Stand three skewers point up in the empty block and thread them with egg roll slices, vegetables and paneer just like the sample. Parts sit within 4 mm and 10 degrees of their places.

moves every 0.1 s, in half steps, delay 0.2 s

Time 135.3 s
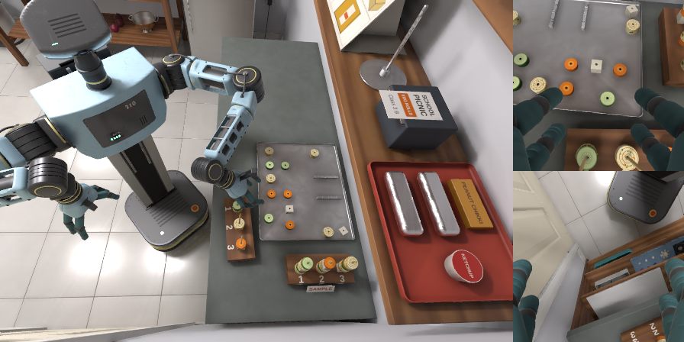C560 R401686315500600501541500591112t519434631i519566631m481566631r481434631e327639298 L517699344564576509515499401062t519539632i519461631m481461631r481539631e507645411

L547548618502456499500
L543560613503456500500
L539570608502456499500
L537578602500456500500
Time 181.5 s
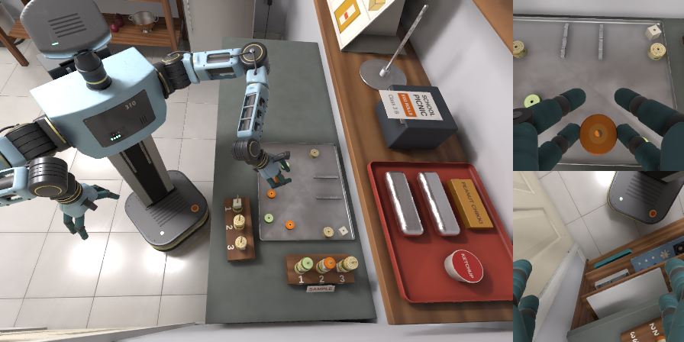C560 R401686316500600500541500591112t519434631i519566631m481566631r481434631e327639298 L536703359565576499499500400023t519521630i519481630m481476631r481524631e511642433

L359500466501540502500
L361500465501538502500
L371502469501532502500
L388502475500526503500
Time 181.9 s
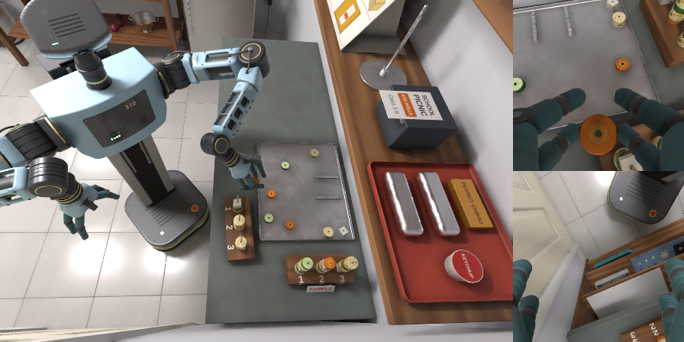C560 R401686316500600500541500591112t519434631i519566631m481566631r481434631e327639298 L516702354563576486478500403023t519521630i519481630m481476631r481524631e510640430

L425502484500518503500
hold
hold
L497500502
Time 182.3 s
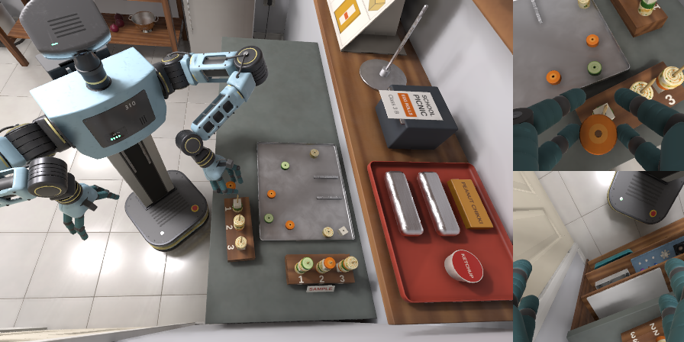C560 R401686315500600500541500591112t519434631i519566631m481566631r481434631e327639298 L497702349560576476462500407023t519521630i519481630m481476631r481524631e508638421

hold
hold
hold
hold
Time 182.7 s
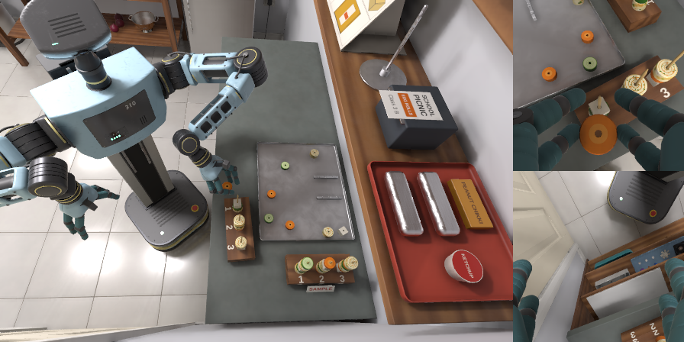C560 R401686316500600500541500591112t519434631i519566631m481566631r481434631e327639298 L495702348559577475461500408023t519521630i519481630m481476631r481524631e508638420

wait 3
L529500488
L556502475
L562502473
L548504481e502502506
L524506492499500498500
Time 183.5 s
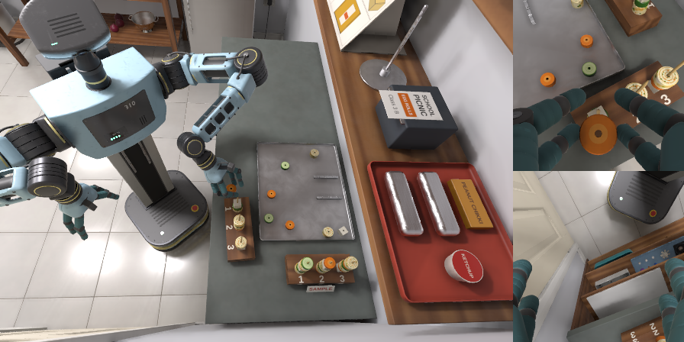C560 R401686315500600500541500591112t519434631i519566631m481566631r481434631e327639298 L501703346559577475461500408023t519521630i519481630m481476631r481524631e508638421

L508510497
L498522501
L497536502
L500552503
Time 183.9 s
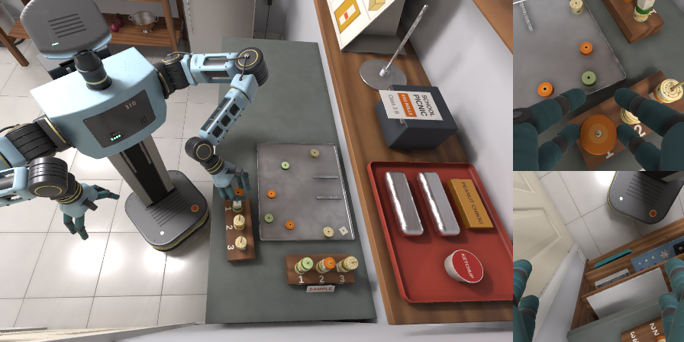C560 R401686316500600500541500591112t519434631i519566631m481566631r481434631e327639298 L505705344559577475461500408023t519521630i519481630m481476631r481524631e508639421

L501564504
L501572504
L500572503
L500556503
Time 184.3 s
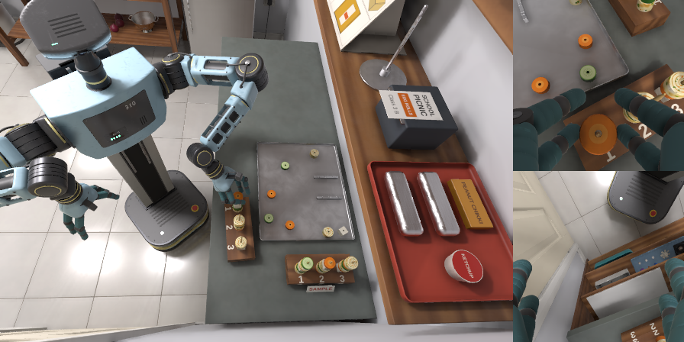C560 R401686315500600500541500591112t519434631i519566631m481566631r481434631e327639298 L505713344559577475461500408023t519521630i519481630m481476631r481524631e509642419

L500538503
L500518503
hold
hold
